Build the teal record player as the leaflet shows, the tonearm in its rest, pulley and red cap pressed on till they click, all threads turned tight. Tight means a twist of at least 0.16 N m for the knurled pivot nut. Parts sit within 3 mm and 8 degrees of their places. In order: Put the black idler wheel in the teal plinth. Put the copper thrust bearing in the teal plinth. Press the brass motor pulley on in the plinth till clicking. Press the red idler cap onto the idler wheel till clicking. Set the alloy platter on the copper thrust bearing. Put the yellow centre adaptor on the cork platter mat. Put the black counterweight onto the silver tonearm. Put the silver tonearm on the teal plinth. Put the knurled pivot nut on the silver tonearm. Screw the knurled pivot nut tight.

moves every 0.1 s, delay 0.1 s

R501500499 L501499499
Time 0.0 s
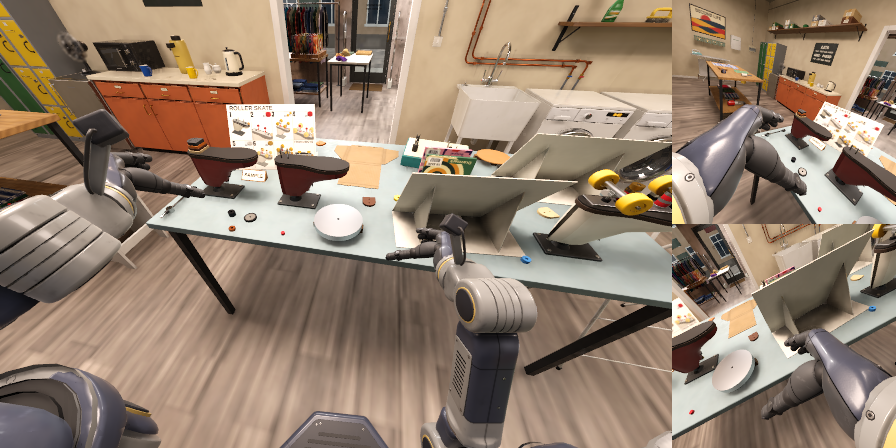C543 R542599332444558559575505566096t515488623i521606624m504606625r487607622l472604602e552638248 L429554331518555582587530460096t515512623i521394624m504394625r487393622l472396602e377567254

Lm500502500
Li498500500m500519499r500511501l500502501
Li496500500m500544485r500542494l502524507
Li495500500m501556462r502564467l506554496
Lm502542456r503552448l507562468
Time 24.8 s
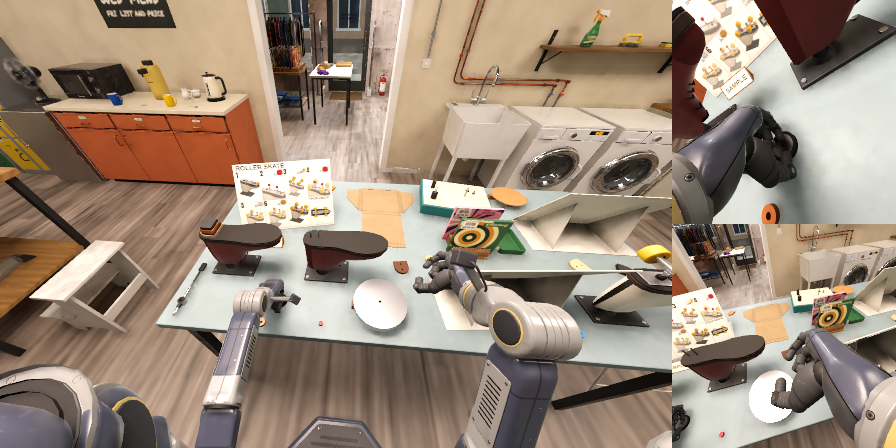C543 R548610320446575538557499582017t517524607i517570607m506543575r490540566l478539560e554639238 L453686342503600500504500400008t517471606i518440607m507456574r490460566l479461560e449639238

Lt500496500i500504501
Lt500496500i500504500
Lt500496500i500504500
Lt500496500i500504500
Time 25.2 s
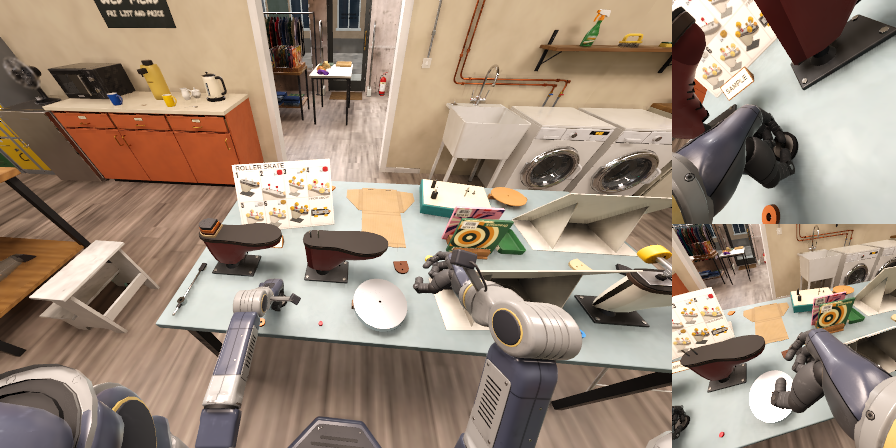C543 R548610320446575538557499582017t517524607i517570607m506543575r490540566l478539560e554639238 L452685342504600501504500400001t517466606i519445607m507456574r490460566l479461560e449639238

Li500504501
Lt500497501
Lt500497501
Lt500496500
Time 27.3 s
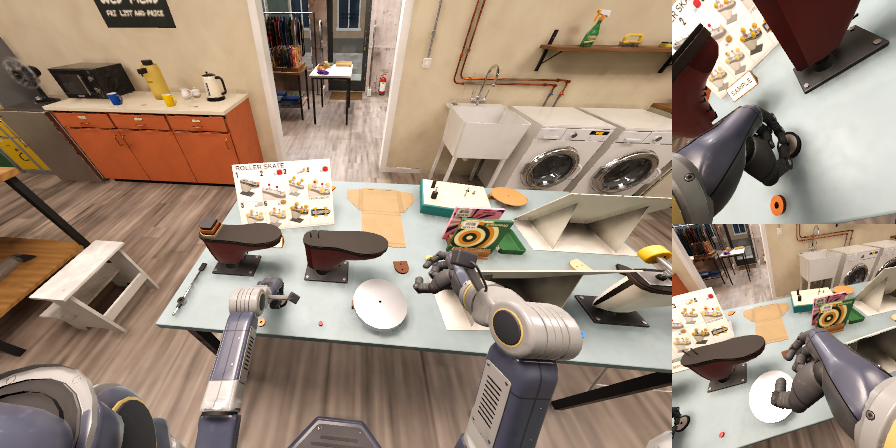C543 R548610320446575538557499582017t517524607i517570607m506543575r490540566l478539560e554639238 L453678339504600500504500400008t516470608i519438608m507456570r490461561l479461555e451639236

L500492494m500500504r500500503l500500503
Lt500506499r500500502
Lr500500502l501500502
hold
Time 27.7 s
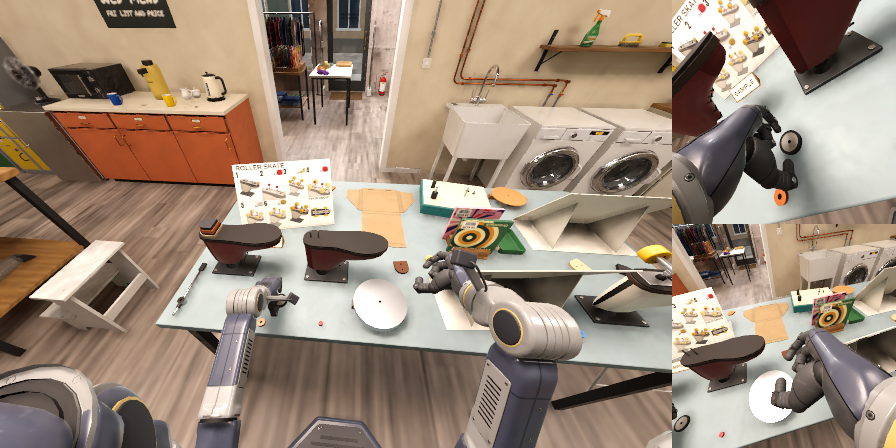C543 R548610320446575538557499582017t517524607i517570607m506543575r490540566l478539560e554639238 L453676338503600500504500400030t515483608i516422608m507456574r490460564l479461558e451639235

Lt501501500r500499502l500500501
Lt501501500
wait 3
L500506503
L499513507
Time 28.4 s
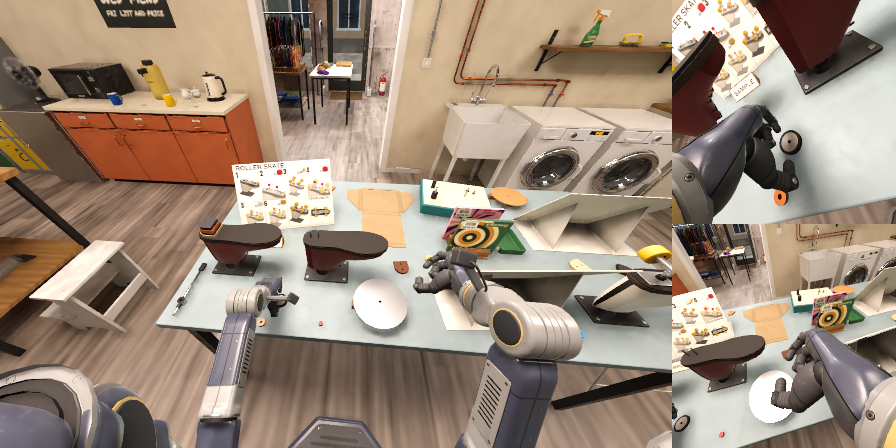C543 R548610320446575538557499582017t517524607i517570607m506543575r490540566l478539560e554639238 L453677338503600500504500400031t516485607i516422608m507456574r490459566l478461560e451639236

L499515509
L499515507
L500513503
L500510501
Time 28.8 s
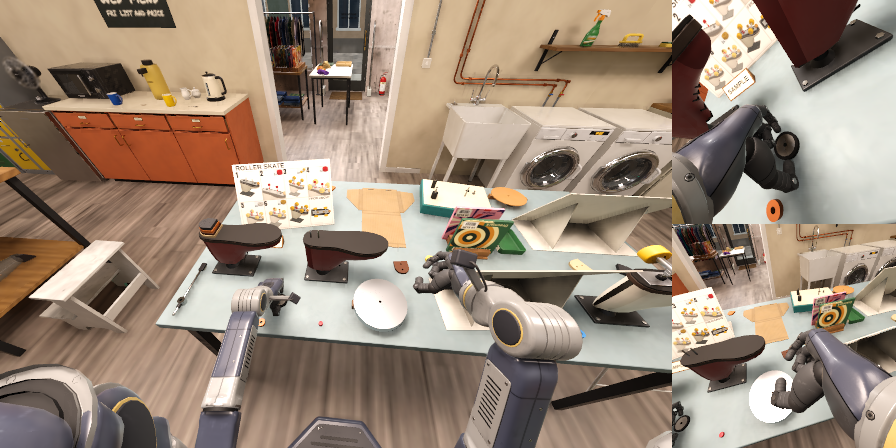C543 R548610320446575538557499582017t517524607i517570607m506543575r490540566l478539560e554639238 L453684341503600500503499400031t516485607i516422608m507456574r490459566l478461560e450639238

L500505500
hold
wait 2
Lt500496499i500505500
hold
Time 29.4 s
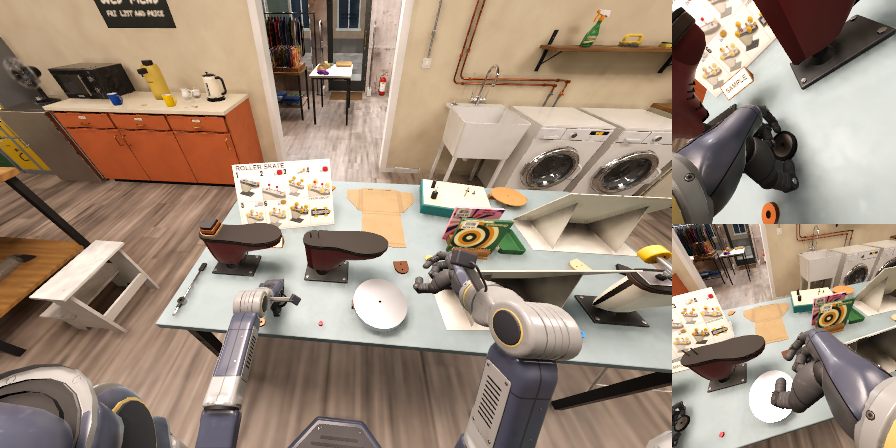C543 R548610320446575538557499582017t517524607i517570607m506543575r490540566l478539560e554639238 L453685342503600500504500400031t516485607i516422607m507456574r490459566l478461560e450639238

hold
Lt501495499i501505500
Lt500501500
Lt500501500i500505500
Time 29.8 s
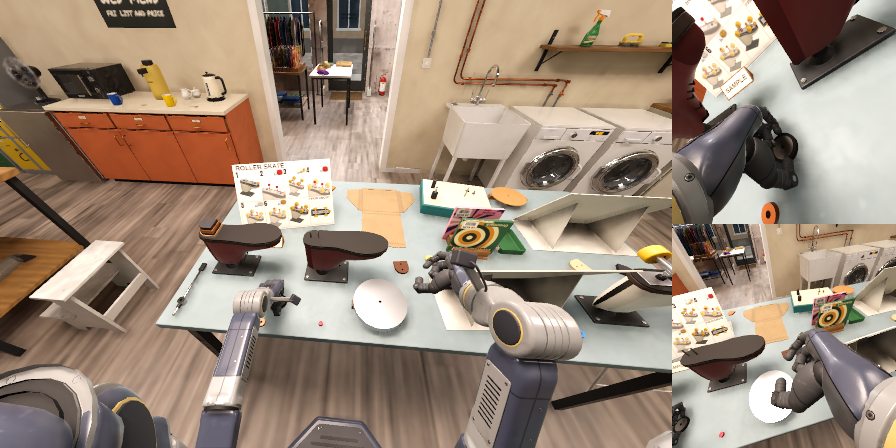C543 R548610320446575538557499582017t517524607i517570607m506543575r490540566l478539560e554639238 L453685342503600500504500400025t516481607i517427607m507456574r490459566l478461560e450639238

L500501499i500504500
Li500504501
L500501499i500504501
Li500504501
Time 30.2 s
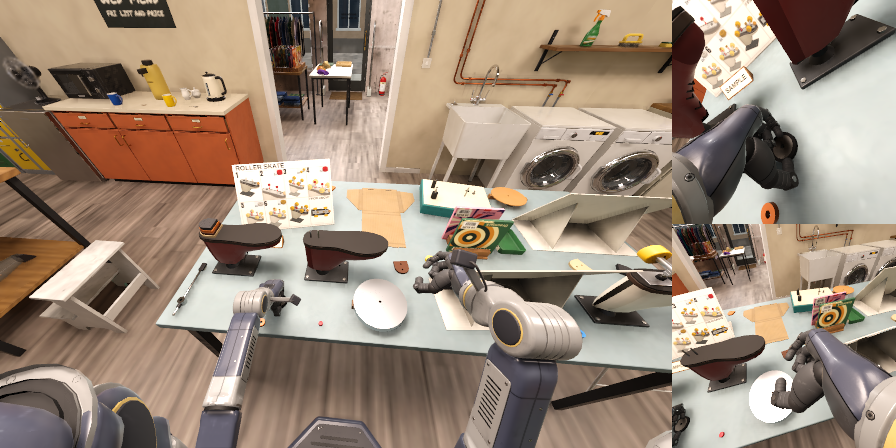C543 R548610320446575538557499582017t517524607i517570607m506543575r490540566l478539560e554639238 L453686342503600500504500400022t516482607i517433607m507456574r490459566l478461560e450639238

Li500504501
Li500504501
Li500504501
Li500505501
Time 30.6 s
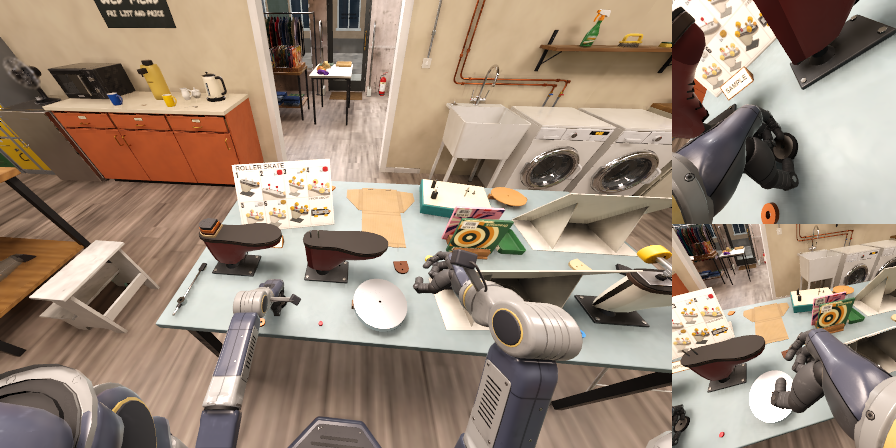C543 R548610320446575538557499582017t517524607i517570607m506543575r490540566l478539560e554639238 L453685342504600500504500400020t516482607i518438608m507456574r490459566l478461560e450639238

Li500505500
Li500505500
L500502498i500505500
Li500504501
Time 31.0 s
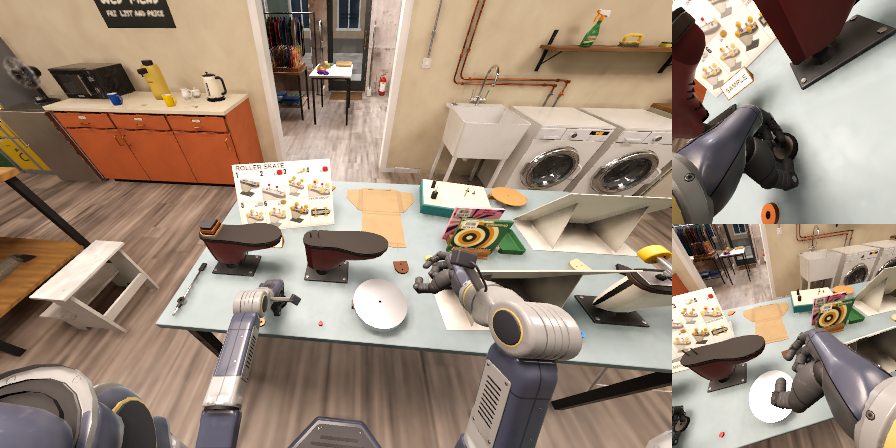C543 R548610320446575538557499582017t517524607i517570607m506543575r490540566l478539560e554639238 L453685342503600500504500400018t516482607i518443607m507456574r490459566l478461560e450639238

Li500504501
Lt500499500i500500501
Lt501495499i501502499m500500499r500500499l501500499
Lt501492498i501505497m500500497r500500497l501500497
